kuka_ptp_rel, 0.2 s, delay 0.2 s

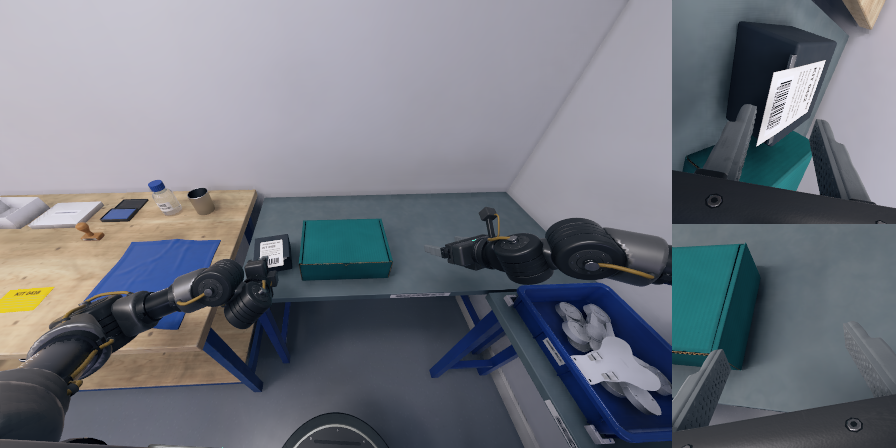R joints 85 63 -99 127 -34 -39 -68, 556 -281 1052, 72 27 -64, 35 -94 0, 90. L joints 41 38 -65 124 -64 -94 53, 529 231 957, 84 15 -52, 50 15 85, 44. Torso joints 822. Base. Camera 133 3 1523, 72 3 -69, 4 -100 0

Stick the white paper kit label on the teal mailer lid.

R: PTP_REL {A1 0.18, A2 0.01, A3 0.01, A4 0.25, A5 -0.27, A6 -0.13, A7 0.29}
L: PTP_REL {A1 6.06, A2 -0.53, A3 -7.49, A4 -2.25, A5 -0.47, A6 2.61, A7 6.18}
